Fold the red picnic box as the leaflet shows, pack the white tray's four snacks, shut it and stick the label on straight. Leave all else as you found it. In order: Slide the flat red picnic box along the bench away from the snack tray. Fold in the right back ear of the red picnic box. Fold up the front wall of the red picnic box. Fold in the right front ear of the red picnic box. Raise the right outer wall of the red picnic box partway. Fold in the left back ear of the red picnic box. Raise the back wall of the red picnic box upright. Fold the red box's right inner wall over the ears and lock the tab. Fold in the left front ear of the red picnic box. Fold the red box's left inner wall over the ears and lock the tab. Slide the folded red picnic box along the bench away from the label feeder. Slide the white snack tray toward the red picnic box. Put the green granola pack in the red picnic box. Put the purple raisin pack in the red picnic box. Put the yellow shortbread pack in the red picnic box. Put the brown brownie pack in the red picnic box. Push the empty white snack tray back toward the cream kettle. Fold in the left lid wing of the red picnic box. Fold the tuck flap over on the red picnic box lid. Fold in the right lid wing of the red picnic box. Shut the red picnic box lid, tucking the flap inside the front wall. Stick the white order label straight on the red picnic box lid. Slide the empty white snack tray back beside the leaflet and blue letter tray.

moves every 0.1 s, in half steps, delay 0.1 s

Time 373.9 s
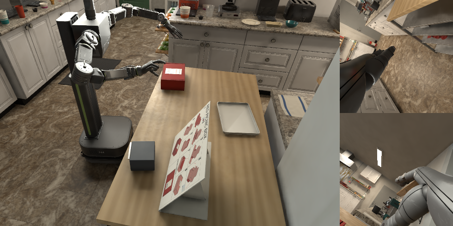C540 R492680566591540512540409500081t512490603i520587605m505590605r492534555l482533550e391660510 L515702753519597516416508553024t547413563i523380581m504373589r485379582l466397571e418649759

B520480463
B524475455
B528471447
B532467440
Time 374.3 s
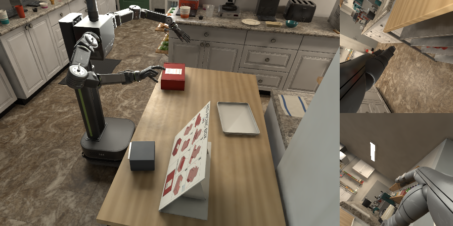C540 R491680542591540501540409495081t512490603i520587605m505590605r492534555l482533550e383660497 L536702725521597514423507563024t547413563i523380581m504373589r485379582l466397571e442649741

B535463433
B537460428
B539457423
R495498496501500498500 B541456420
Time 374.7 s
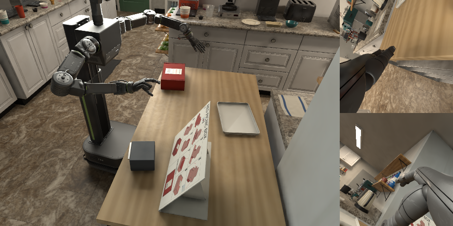C540 R485680507590540485539409488081t512490603i520587605m505590605r492534555l482533550e372660483 L561702679523597510435507575024t547413563i523380581m504373589r485379582l466397571e467649716

B542454418
B543454417
B543453416
B542454417
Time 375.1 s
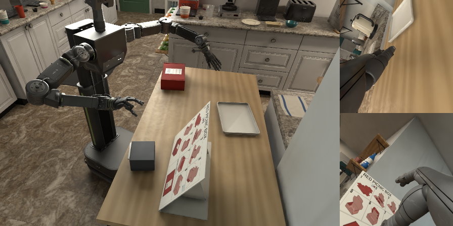C540 R466680461584540464534409479081t512490603i520587605m505590605r492534555l482533550e351660465 L581702610525597505454507589024t547413563i523380581m504373589r485379582l466397571e499649668

B541455420
B539458424
B537460428
B535464433
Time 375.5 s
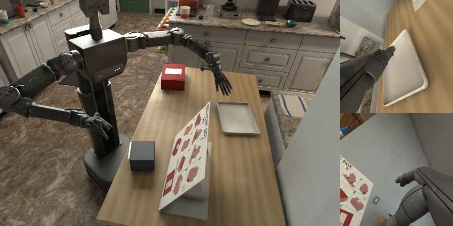C540 R437680421574540445528409471081t512490603i520587605m505590605r492534555l482533550e326660453 L584702539525597499477507597024t547413563i523380581m504373589r485379582l466397571e518649615

B532467440
B528471447
R499498504 B524476455
B519481464
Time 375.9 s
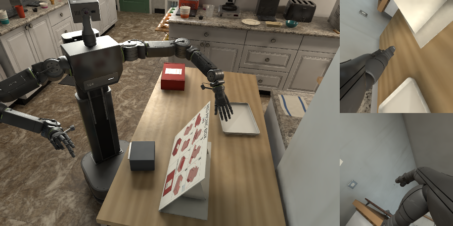C540 R406680394561540432522409466081t512490603i520587605m505590605r492534555l482533550e302660447 L574702481525597494496507600024t547413563i523380581m504373589r485379582l466397571e524649565

B514485473
B509490482
B505496491
hold
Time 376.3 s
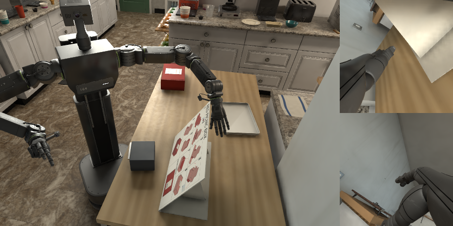C540 R394680387557540428519409465081t512490603i520587605m505590605r492534555l482533550e296660447 L567702461524597492503507600024t547413563i523380581m504373589r485379582l466397571e524649552

hold
hold
hold
hold
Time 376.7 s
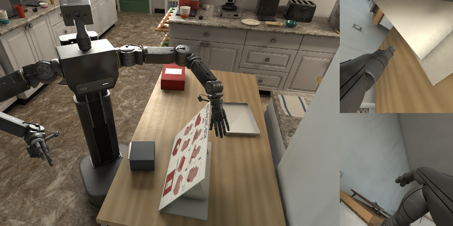C540 R394680387556540428519408465081t512490603i520587605m505590605r492534555l482533550e296660446 L567702461524597492504508600024t547413563i523380581m504373589r485379582l466397571e524649551

hold
hold
hold
hold
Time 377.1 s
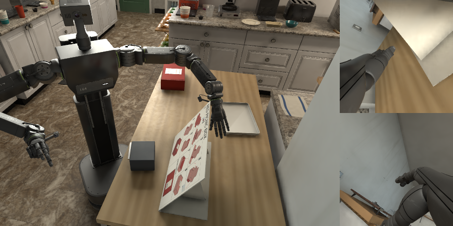C540 R394680387556540428519409465081t512490603i520587605m505590605r492534555l482533550e296660446 L567702461524597492504507600024t547413563i523380581m504373589r485379582l466397571e524649551

hold
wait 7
R499506502e501508498 L499504502e500506497
R499520502e501522498 L499520502e500522497
R499538502e501540498 L499538502e500540497
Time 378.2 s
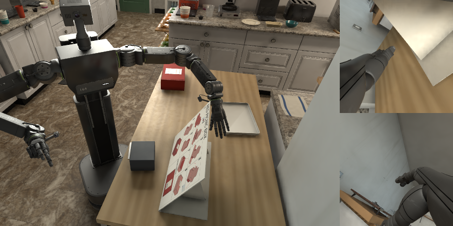C540 R394681387556540428519408465081t512490603i520587605m505590605r492534555l482533550e296660446 L567703461524597492504507600024t547413563i523380581m504373589r485379582l466397571e524649551

R499554502e501554498 L499554502e500554497
R499562502e501562498 L497562500e500560497
R499560502e501562498 L497560500e500560497
R499548502e500554500 L497548500e500554497
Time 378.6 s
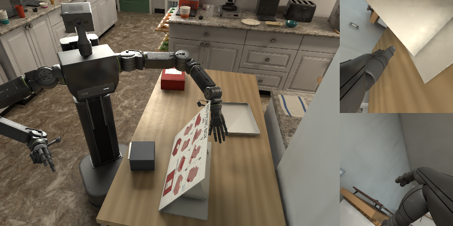C540 R394690387556540428519408465081t512490603i520587605m505590605r492534555l482533550e296668446 L567712461524597492504507600024t547413563i523380581m504373589r485379582l466397571e524657551

R499530502e500536500 L499528502
hold
hold
hold
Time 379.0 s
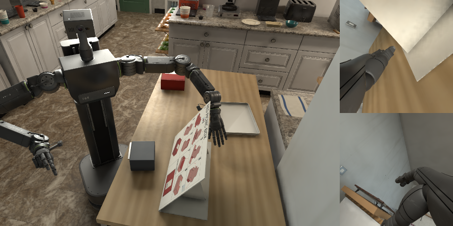C540 R394695387556540428519409465081t512490603i520587605m505590605r492534555l482533550e296675446 L567717461524597492504507600024t547413563i523380581m504373589r485379582l466397571e524663551

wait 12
L535508516498486496500
L575520530499470492500
L608528546497458488500
R499498502 L616528555497456488500
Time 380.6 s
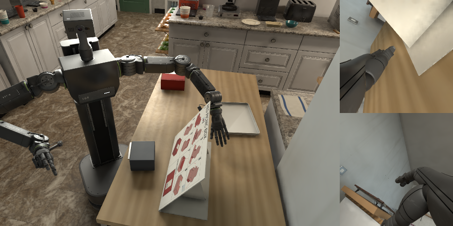C540 R394695387556540428519409465081t512490603i520587605m505590605r492534555l482533550e296675446 L574719463527596494494508600024t547413563i523380581m504373589r485379582l466397571e524665550

L612522567497456488500
L606514579497458488500
L594506595497460488500e500502517
L580502608497464488500e499498532
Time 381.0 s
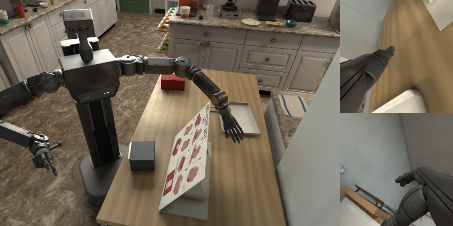C540 R394695386556540428519409465081t512490603i520587605m505590605r492534555l482533550e296675446 L593722474534594499471511595024t547413563i523380581m504373589r485379582l466397571e524666551

L559500619497470490500e492496556
L540500628499476492500e490496572
L523500635499482494500
L512498637499486494500
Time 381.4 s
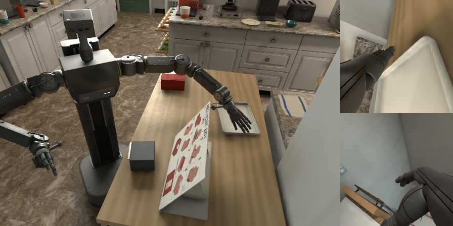C540 R394695387556540428519409465081t512490603i520587605m505590605r492534555l482533550e296675446 L604723494539592504456514588024t547413563i523380581m504373589r485379582l466397571e522666562

L506498638500488497500
L503498638500488497500
L505498637500488497500
L503498636500488497500
